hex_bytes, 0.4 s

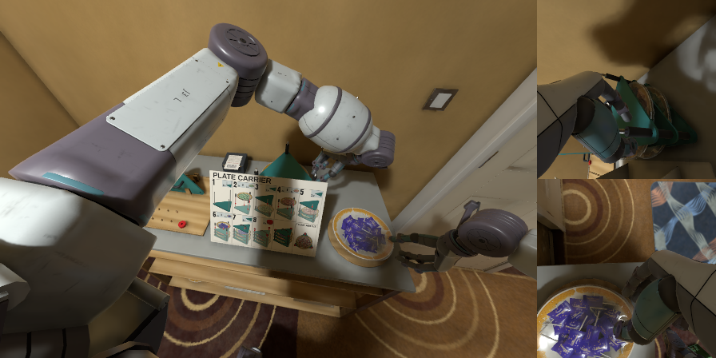R 445 597 256, -51 71 49, 52 70 -49, 48, tips 21 24 153, 30 92 155, 6 93 155. L 195 510 520, -51 86 -11, 25 3 -97, 17, tips 21 -32 153, 29 -84 155, 9 -55 79. Base. Head 22 46. Camera 709, 0 72 70, 100 0 0

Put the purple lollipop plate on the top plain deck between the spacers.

80080080080080080099180080080080080080080080080075B7774EC800800800DBF800800800800800800800800800800800800800800
